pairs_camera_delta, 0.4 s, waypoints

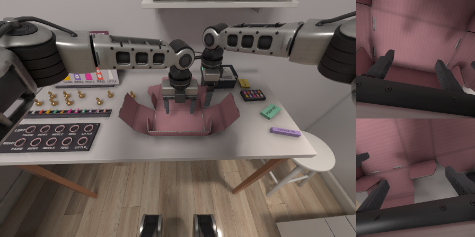R 110 -106 561, 0 64 77, 0 -77 64, 110. L 6 -32 519, 0 64 77, 100 0 0, 80. Base. Head 0 50. Camera 452, 0 -64 -77

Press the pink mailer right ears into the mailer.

R: position x=+0 y=+13 z=+15 | L: position x=+0 y=+19 z=+23 rotation rx=+0.1 ry=+0.0 rz=+0.0 | base forward=+0 left=+0 turn_left=+0.0 | head pan=+0.0 tilt=-1.0
